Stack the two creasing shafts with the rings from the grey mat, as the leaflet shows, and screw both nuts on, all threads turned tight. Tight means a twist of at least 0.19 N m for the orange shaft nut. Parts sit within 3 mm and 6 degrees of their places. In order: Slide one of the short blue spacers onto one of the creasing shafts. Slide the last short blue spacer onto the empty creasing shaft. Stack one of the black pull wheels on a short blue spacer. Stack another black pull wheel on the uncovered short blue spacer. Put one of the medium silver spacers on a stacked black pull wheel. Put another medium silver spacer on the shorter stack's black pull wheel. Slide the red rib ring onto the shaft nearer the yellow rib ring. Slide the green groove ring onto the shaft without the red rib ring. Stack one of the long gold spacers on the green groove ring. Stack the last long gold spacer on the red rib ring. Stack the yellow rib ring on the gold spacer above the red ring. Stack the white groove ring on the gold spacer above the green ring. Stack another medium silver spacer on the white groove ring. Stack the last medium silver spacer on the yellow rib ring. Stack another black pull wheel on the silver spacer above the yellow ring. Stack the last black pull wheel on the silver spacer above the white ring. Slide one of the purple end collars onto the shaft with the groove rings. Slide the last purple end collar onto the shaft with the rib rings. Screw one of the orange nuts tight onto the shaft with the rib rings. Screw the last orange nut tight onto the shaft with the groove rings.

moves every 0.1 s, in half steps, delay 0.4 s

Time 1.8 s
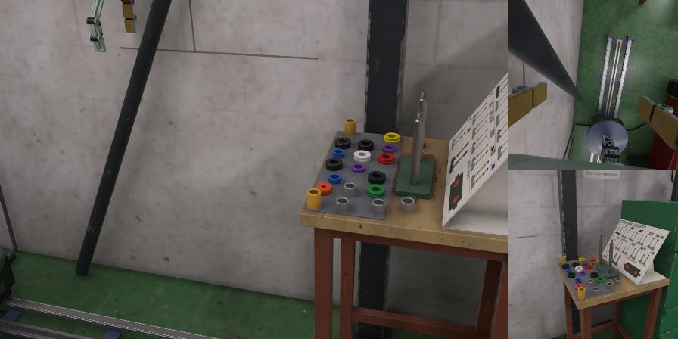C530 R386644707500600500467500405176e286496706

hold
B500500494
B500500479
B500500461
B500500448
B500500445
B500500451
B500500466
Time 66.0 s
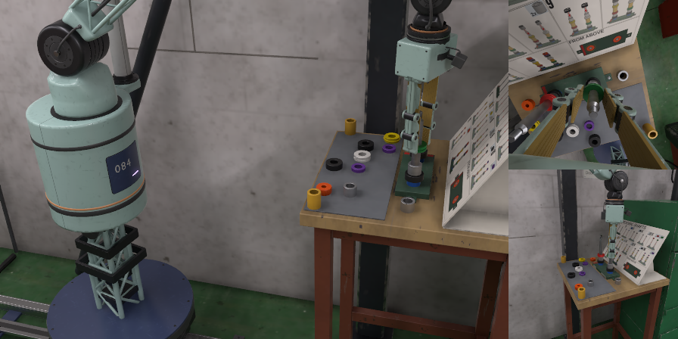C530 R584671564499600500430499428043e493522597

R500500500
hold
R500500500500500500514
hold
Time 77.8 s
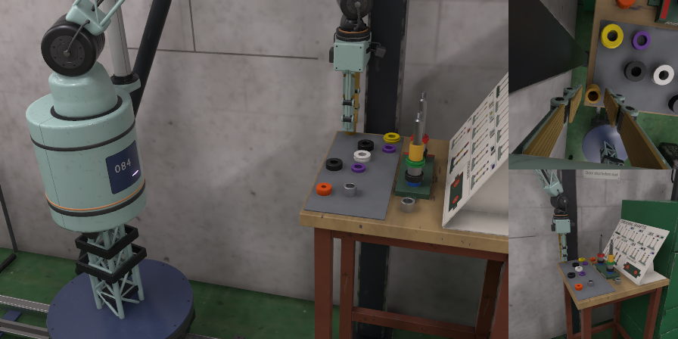C530 R557691642500600500467500405048e489510642

hold
hold
hold
hold
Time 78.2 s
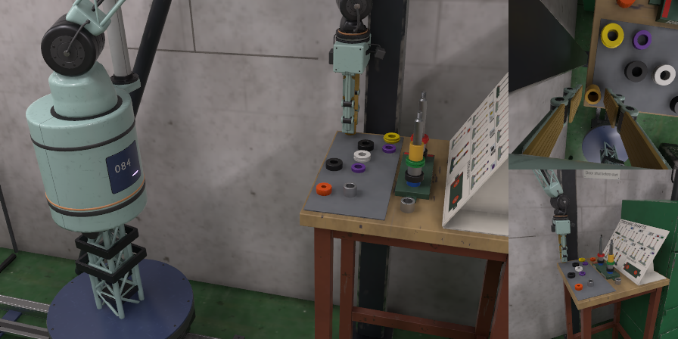C530 R557691642500600500467500405047e489510642

R500486500
R500464500
R504436492500498500500
R514418481500494500500
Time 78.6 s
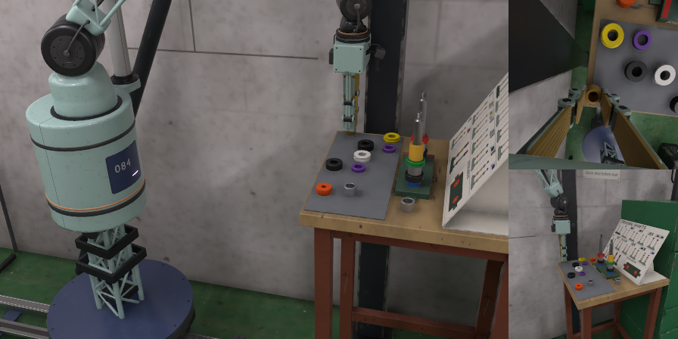C530 R557691642500600500467500405030e490510642

R525410466501492502500
R533410453499492503500
R540414446499490503500
R542418444498490501500
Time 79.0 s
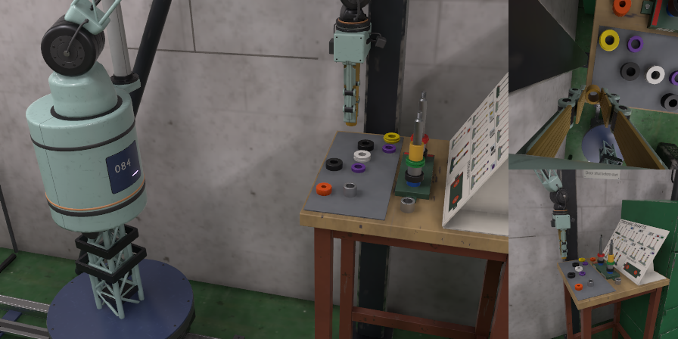C530 R559678641501600500469500405030e482503641

R542420442498490501500
R544418441500490500500
R546424437500490500500
R548432433499490498500
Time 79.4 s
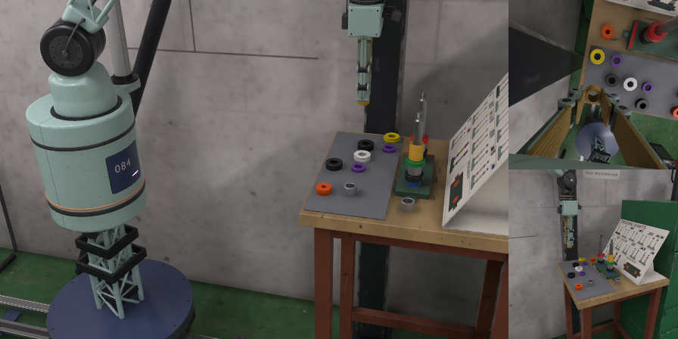C530 R566659630500600500476500403030e477498635

R553446425497490499500
R558458419497490499500
R561476416497492499500
R560494418499492498500
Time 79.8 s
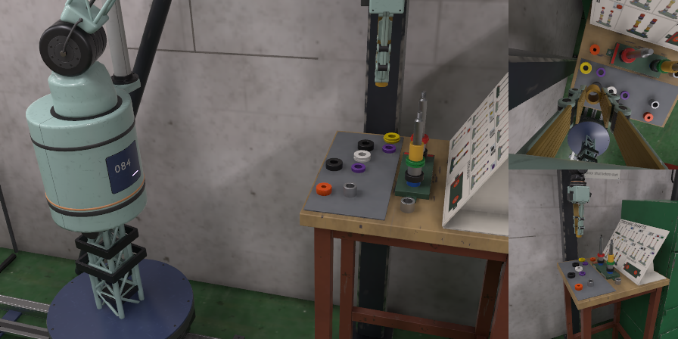C530 R576642617500600501484501401030e475498628

R550506432498492497500
R536512451
R521508471496498498500
R510506486
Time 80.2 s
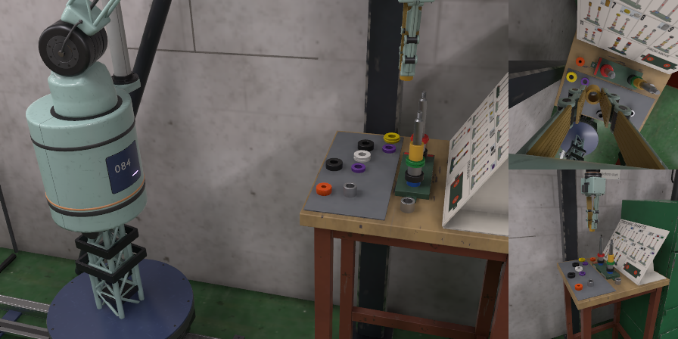C530 R588636599499600501491501400030e483505619

hold
hold
hold
R500516500
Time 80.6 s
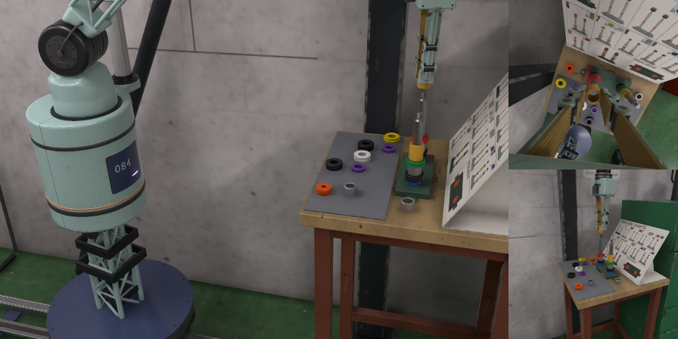C530 R593638592499600500493500400030e487510616

R500530500
R500540500
R500538500
R500544500501500497500
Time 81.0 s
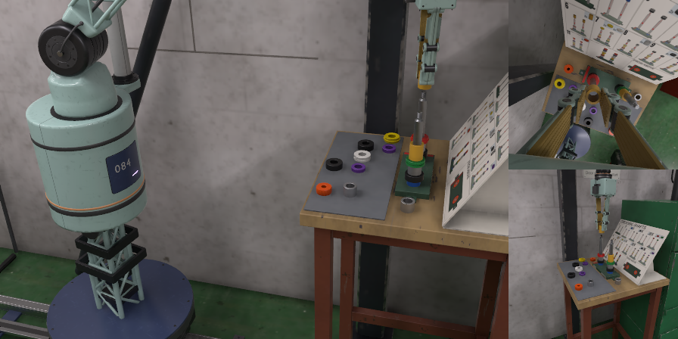C530 R593638592499600500493500400030e487510616

R500552500
R500566500
R500578500
R500576500
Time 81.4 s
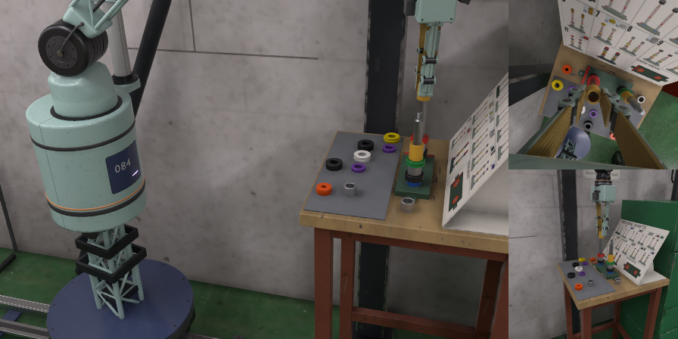C530 R593648592499600500493500400030e490513615

R500564500
R500544500
R500530500
hold
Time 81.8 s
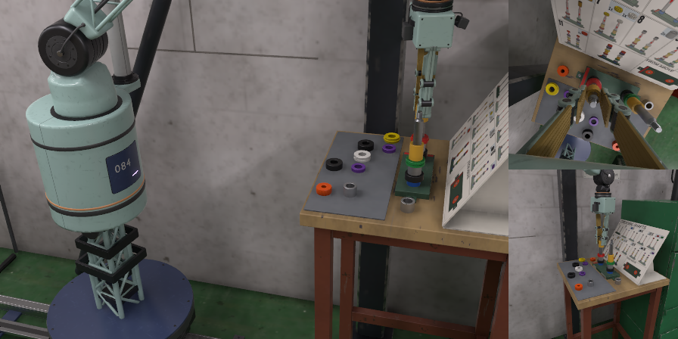C530 R593663592499600500493500400030e495519614

R498502501
hold
R500500500
R500500500501500502529
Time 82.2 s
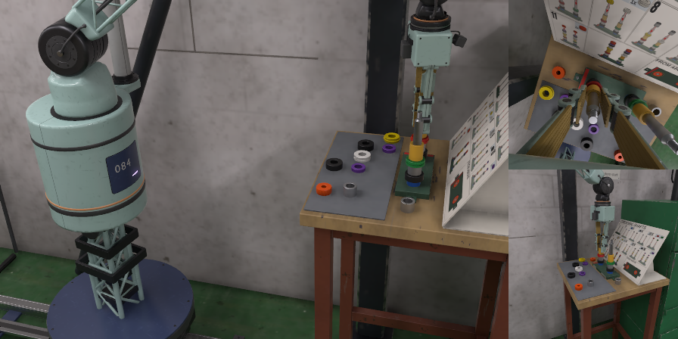C530 R593670592500600500493500400030e497521614

hold
R500500500500500500500
hold
hold
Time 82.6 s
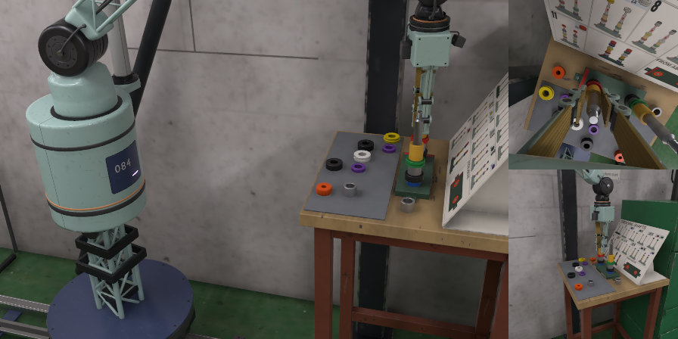C530 R593670592500600500493500400030e497521614

hold
R496500501
R477498501
R453494503500498500500
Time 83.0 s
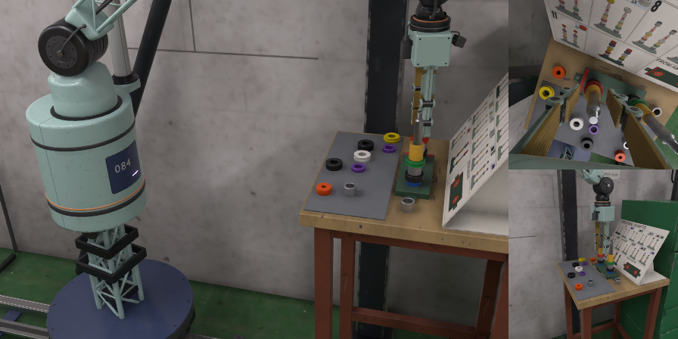C530 R593670592500600500493500400059e497521613

R433494512500488500500
R427500528500478500500
R454514556500472500500
R488528581499466503500
R513540593499464506500
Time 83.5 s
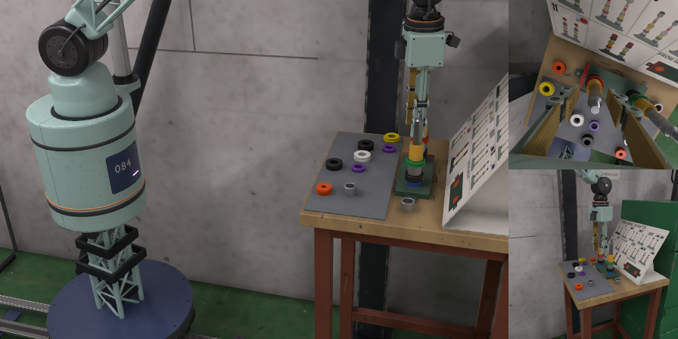C530 R586670593500600500495500400059e491515614

R519540591501464504500
R521536583501468502500
R521532576502470499500
R515526560502478499500
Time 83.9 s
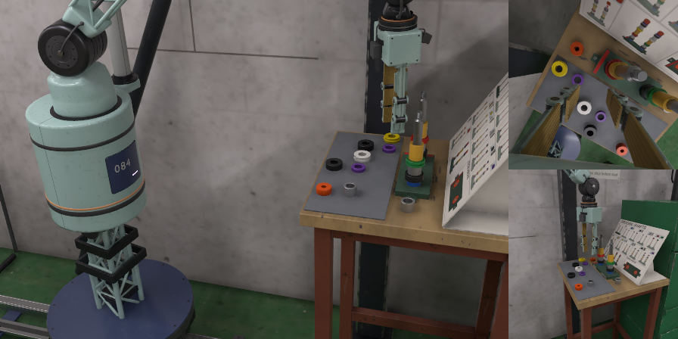C530 R579673604502600500514500401059e489511620

R508516540502488499500
R504508519502494499500
hold
hold
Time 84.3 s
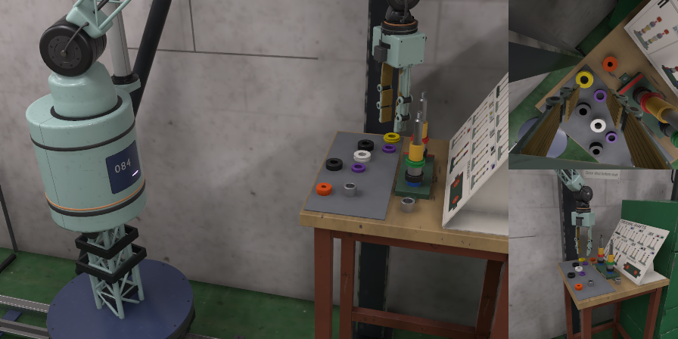C530 R583682624499600499541499409059e497518632

hold
R500518500
R500534500
R500544500
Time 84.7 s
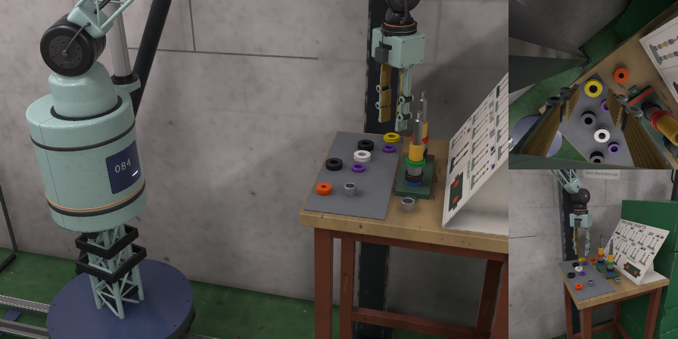C530 R584683628500600499544499410059e497519634

R500538500
R500530500
R500520500
R500508500
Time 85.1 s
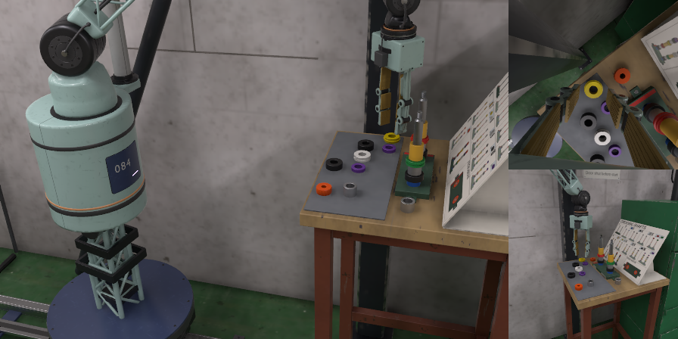C530 R584688628499600500544500410059e500522633

hold
hold
R500500500500500500478
hold
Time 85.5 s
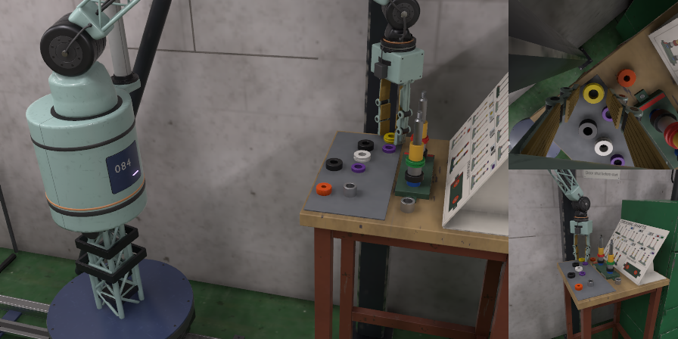C530 R584694628499600500544500410059e502525633

hold
hold
hold
hold
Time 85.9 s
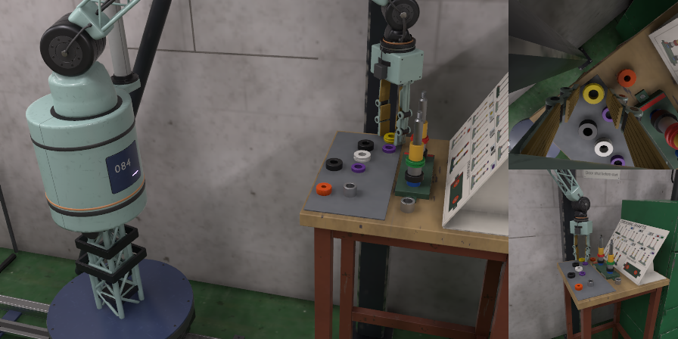C530 R584694628500600500544500410050e502525633

R500494500502500499494
R500472500
R501446497500500500500
R503418486
R506402474
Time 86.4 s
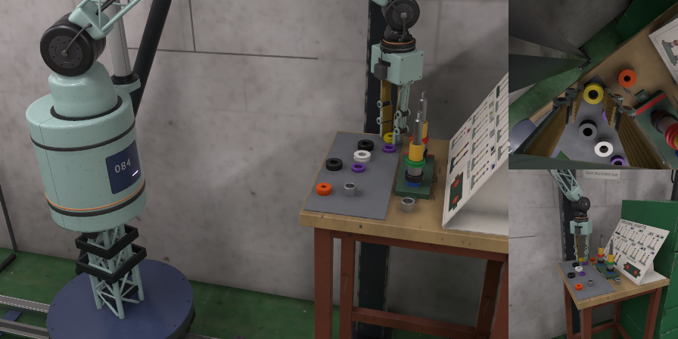C530 R584694628500600500544500410042e502524633

R509394464
R512398458
R513400452
R514400447
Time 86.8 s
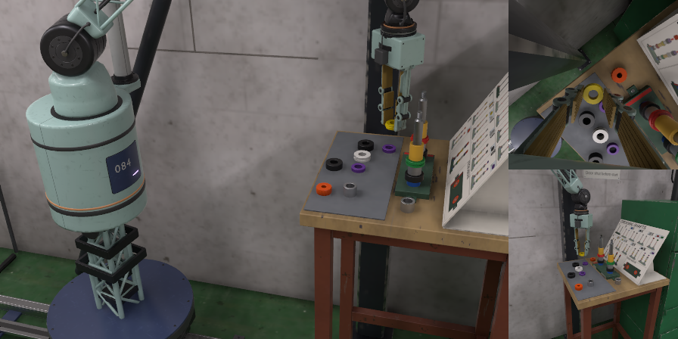C530 R585677625501600500544499410042e495516632

R517406440
R520414433
R522436422
R523460416
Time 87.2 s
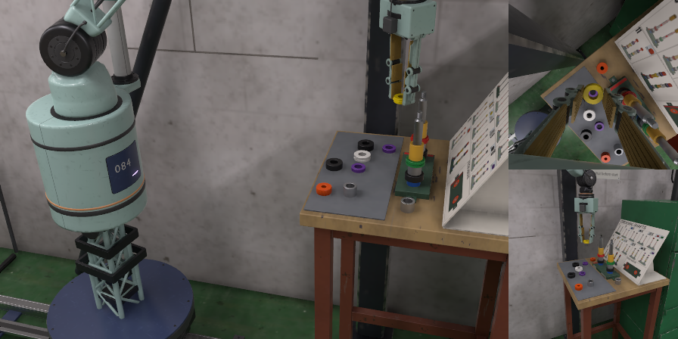C530 R587655615501600500544500410042e487508627

R519488429
R514504449
R507506475
R503502493
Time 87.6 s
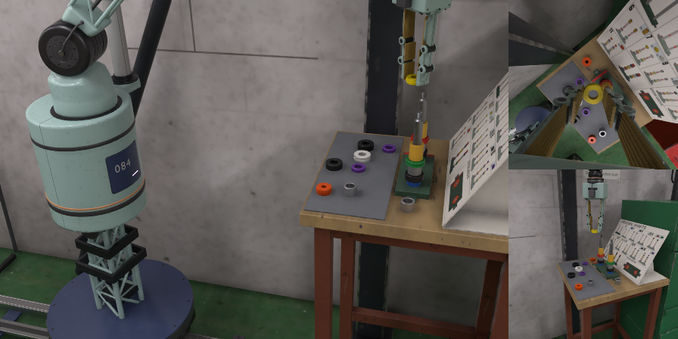C530 R592640599500600501544501410042e486508619

R500502500
hold
hold
hold
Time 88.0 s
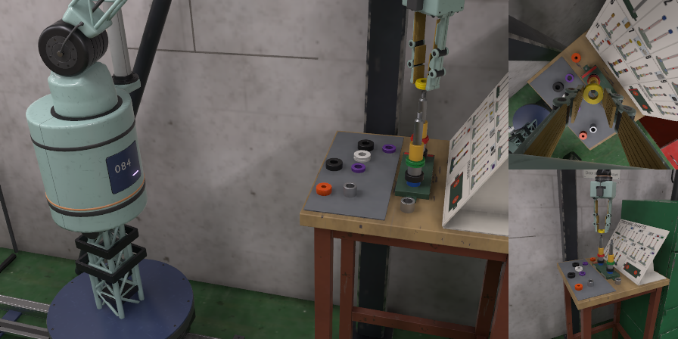C530 R593640592500600501544501410042e487510615

R500516500
R500530500
R500538500
R500538500
R500544500
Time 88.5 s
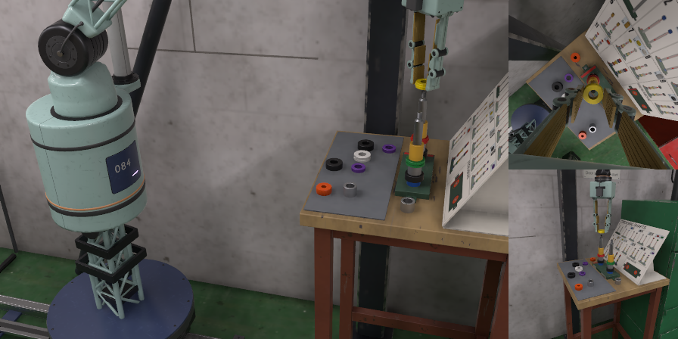C530 R593641592500600500544500410042e488511616

R500550500
R500554500
R500554500
R500546500
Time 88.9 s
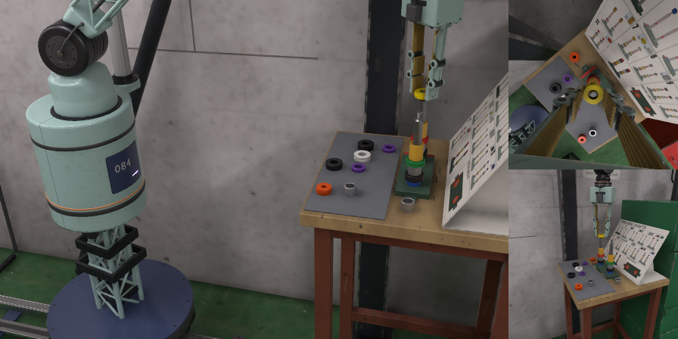C530 R593649592500600500544500410042e490514615

R500528500
R500512500
hold
hold
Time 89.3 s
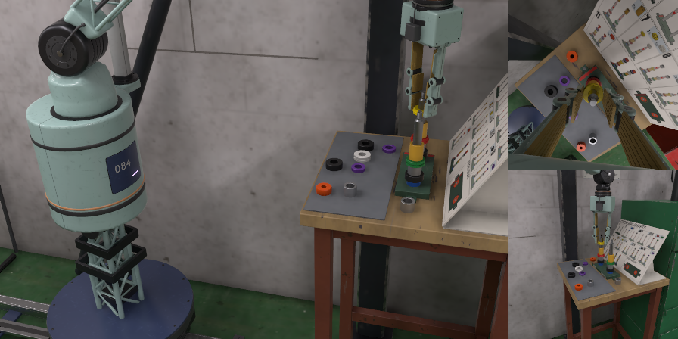C530 R593661592499600500544500410042e494518614

hold
R500500500500500500518
hold
hold
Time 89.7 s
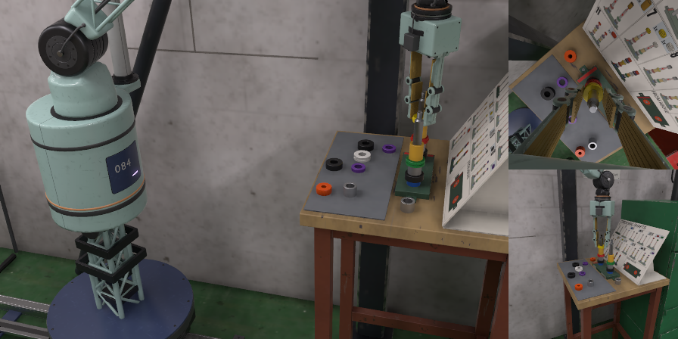C530 R593663592500600500544500410042e494518614

hold
R496500498
R478496489
R453496481
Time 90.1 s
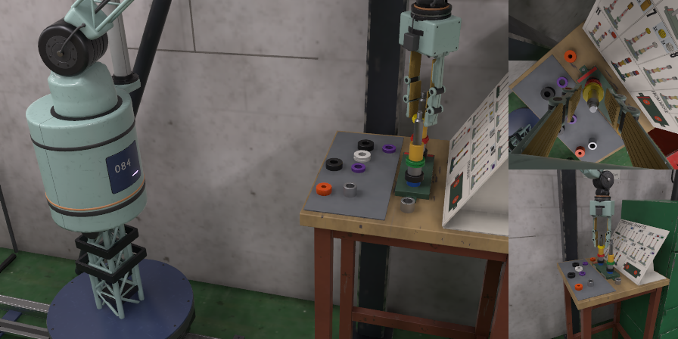C530 R593663592500600500544500410060e494518614

R429508488500498500500
R414528506500496500500
R416548529501494502500
R422558546501492502500
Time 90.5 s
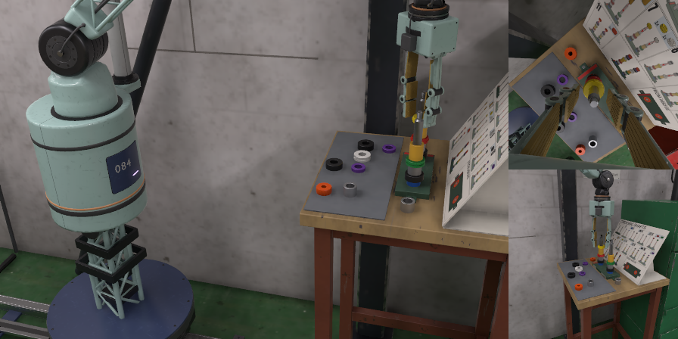C530 R588663590500600500544500410060e491515613

R433562551499492503500
R438558548499492503500
R452544536
R468530524
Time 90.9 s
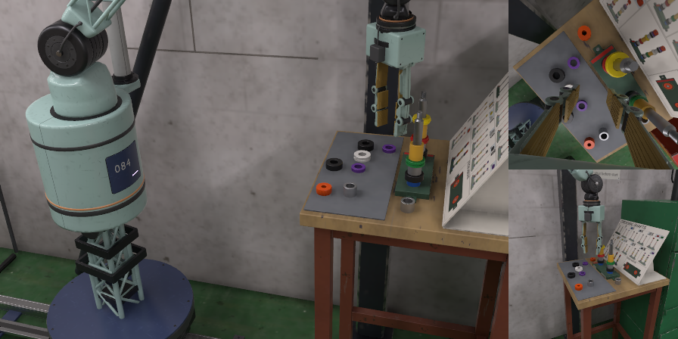C530 R573671593501600500547500412060e486509614

R484514511
hold
R500500500501498502500
hold
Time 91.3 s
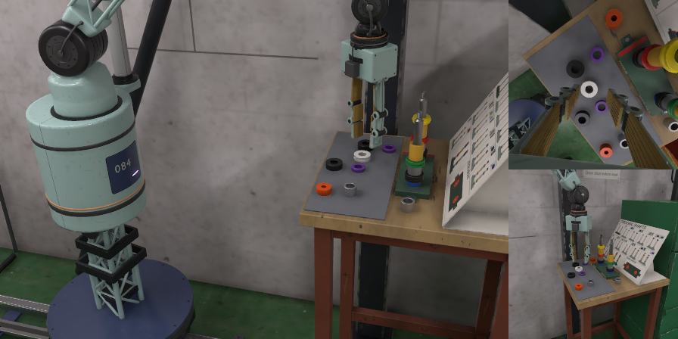C530 R560682603501600499551499414060e485507619

R500500500
R500502500
R500516500
R500534500
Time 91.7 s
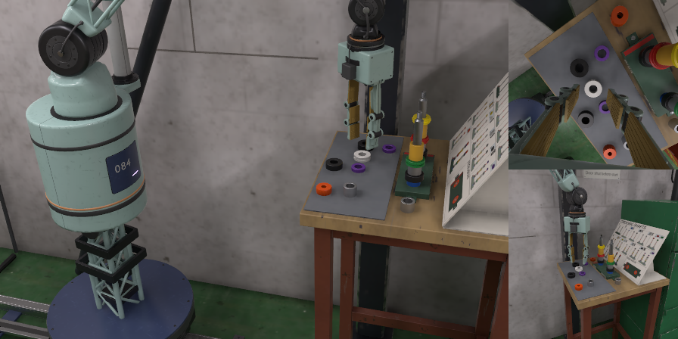C530 R560683604500600500552500414060e485508619

R500542500
R500538500
R500530500
R500520500
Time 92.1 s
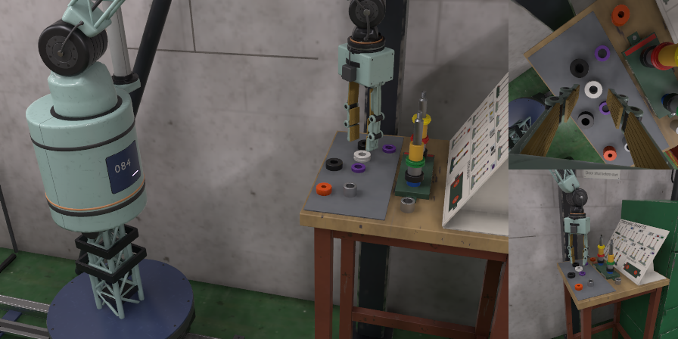C530 R559687604500600500552500414060e487510618

R500508500
hold
hold
R500500500500500500478
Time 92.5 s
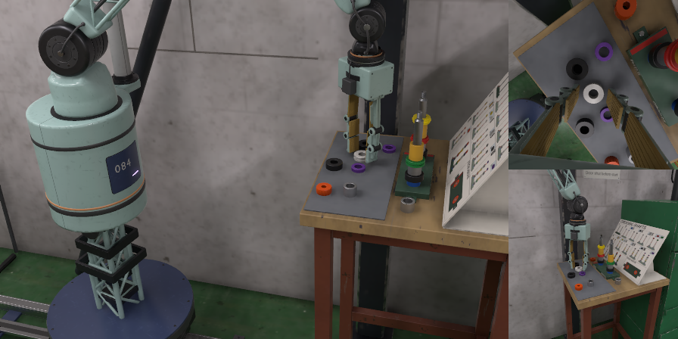C530 R560694604500600500552500414060e491514617

hold
hold
hold
hold
hold
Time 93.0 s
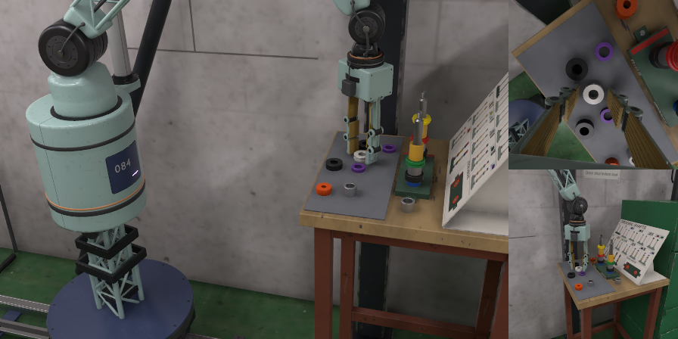C530 R559694604500600500552500414060e491514617

R500496500
R502476499500500500495
R502450496
R506424488500498500500
R512410479501496502500
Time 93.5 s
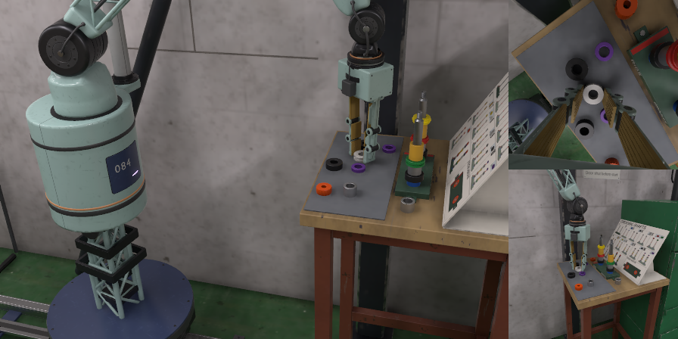C530 R559694604500600500552500414043e491514617

R521404466501494502500
R527406457499492503500
R530408452499492503500
R532412448499492503500
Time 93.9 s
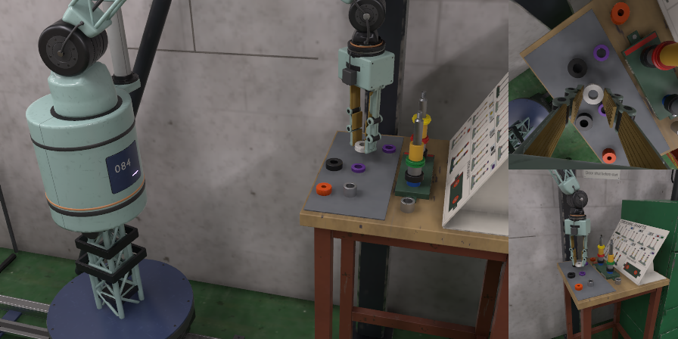C530 R561681602501600500553499415043e483506618

R533414446500492500500
R536418443500492500500
R539428434498492501500
R547442427498492501500
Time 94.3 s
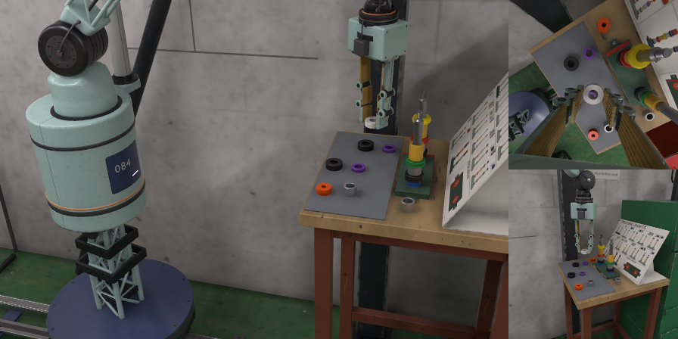C530 R566661593500600500558500418043e477501614

R550464422499494498500
R547484424499494498500
R537500438
R527508457
